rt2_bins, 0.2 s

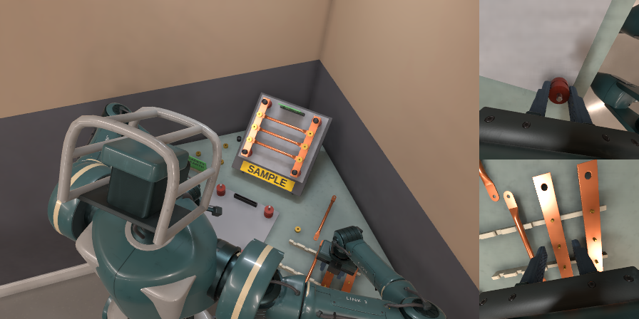R 337 -354 39, 1 1 -100, 0 -100 -1, 43. L 259 90 40, 1 0 -100, -99 -10 -1, 30. Base. Camera -228 -315 1178, 56 28 -78, 47 -88 2

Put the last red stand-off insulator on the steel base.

0 128 128 118 128 128 128 155 128 128 124 128 128 128 153 128 128 128
